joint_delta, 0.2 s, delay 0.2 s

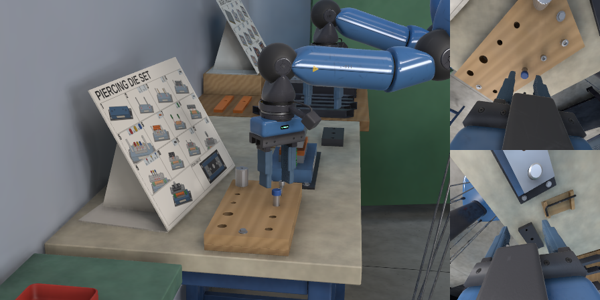R joints -10 -4 113 0 -109 -55, 400 -160 131, 0 0 -100, 90 -43 0, 70. L joints 13 18 78 0 -96 -71, 533 320 87, 0 0 -100, -85 -53 0, 40. Torso joints 835. Base. Camera 579 1573 513, 4 -96 -28, -100 -4 -1

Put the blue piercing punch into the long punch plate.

L500500486500514499500 B500500500
